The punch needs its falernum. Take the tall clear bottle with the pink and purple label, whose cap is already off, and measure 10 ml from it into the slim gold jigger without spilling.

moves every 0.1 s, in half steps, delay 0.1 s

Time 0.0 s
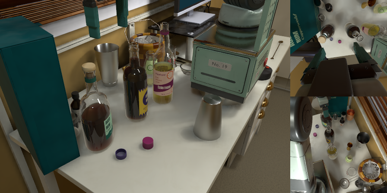C534 R477552405500600500558500582094e541459444

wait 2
Re492500514
Re485502524
Re484502525
Re486502522
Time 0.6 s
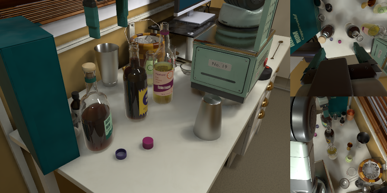C534 R477552405500600500558500582094e539460447

R503502500
R507504500503502500500
R515510503506504502500
R521516505510506503500
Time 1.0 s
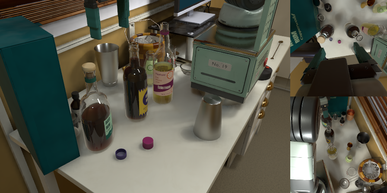C534 R479553406499600502559499581094e539460448

R533522506516508505500
R541528508521510505500
R552536510523512506500
R556540511525514506500e510502475
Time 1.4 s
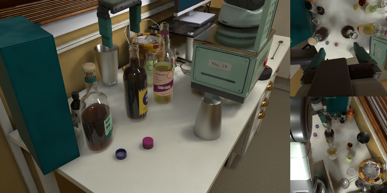C534 R488559408496599516565490575094e542459444

R559540513529516508500e504506478
R563542516529516511500e496510478
R563544516529516511500e495512472
R559542518526516512500e491516469
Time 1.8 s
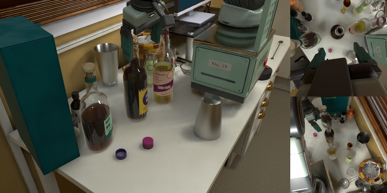C534 R501568411492593537574480564094e542461438

R559542518526516512500e493520463
R556540518527514514500e497522453
R554540521527514514500
R551542525527514517500
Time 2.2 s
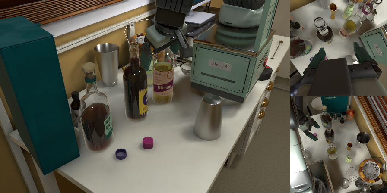C534 R513577415489582556583477551094e541465429

R544542524526514519500
R540540526525512520500
R532540528525512520500
R522542531525512523500
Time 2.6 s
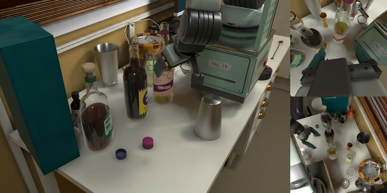C534 R521586421483568571590481539094e542474415

R511542533525512523500
R500542534525510523500e513562431
R492540531521508522500e523562430
R489534529518506520500e526558440
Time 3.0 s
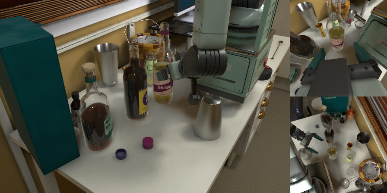C534 R522595428479551583595491529094e544487401

R488528523514506518500e520552452
R489520519512504514500e516544465
R492514514509504509500e514532473
R494510508505502506500e513522482
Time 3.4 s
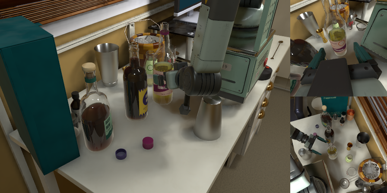C534 R520600432477540589597499525094e548497392

R498506503e510512490
hold
R500500500
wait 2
R500500503
R497502508e509504494
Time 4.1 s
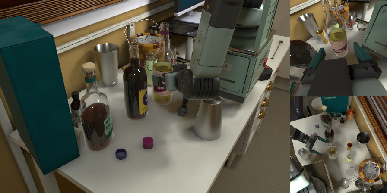C534 R519600433477539589597500525094e549498391

R495504516500502500500e515508489
R495506524e517510487
R491510533e507512490
R490512542500502500500e501514491
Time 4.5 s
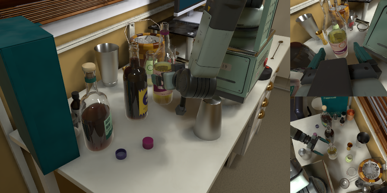C534 R518602437478539589597500524094e552500389

R488512548e495516494
R488514548500502500500e496518492
R490514545e496520492
R491510536e501518491
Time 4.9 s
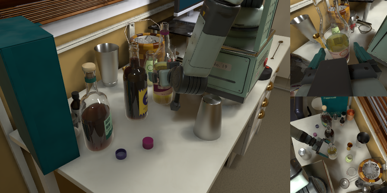C534 R516604447479539590597500523094e551504387

R493508530500502500500e500516493
R495506524
R497506518
R498504513
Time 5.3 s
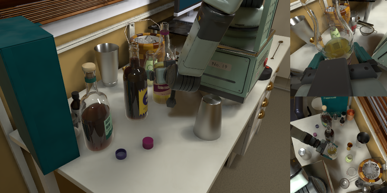C534 R514606453480539590598500522094e550507386

R498502506
hold
R500500500500500500460
R500500500500500500460
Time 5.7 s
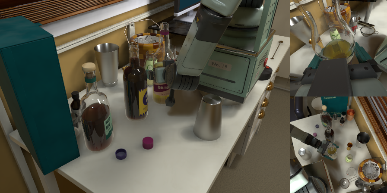C534 R514607454480539590598500522094e550507386

R500500500500500500460
R500500500500500500490
R502500501500500500490
R502500501500500500490
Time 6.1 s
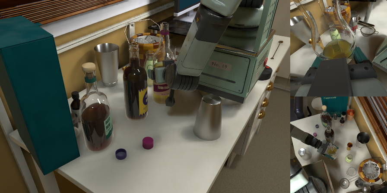C534 R514607454480539590598500522078e550507386

hold
hold
hold
hold
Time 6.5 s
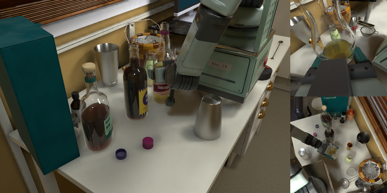C534 R514607454480539590598500522078e550507386

R500494500
R502488501
R500480503
R501476506498502499500e510476507
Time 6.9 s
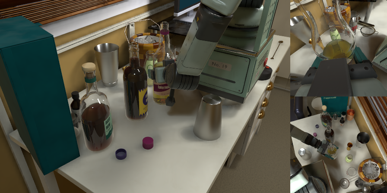C534 R514606454480539590598500522078e550506387

R501478508495502496500e510474507
R502478511493502493500e506472509
R504478515491502491500e502470514
R503476520490504490500e500466517
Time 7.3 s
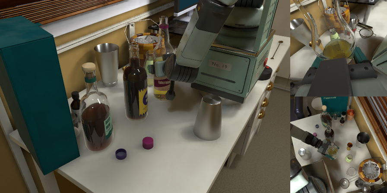C534 R515602457483543588598496521078e552500389

R504476522489504487500e490462525
R502478521489504487500
R500480517490504490500
R499482514493502493500
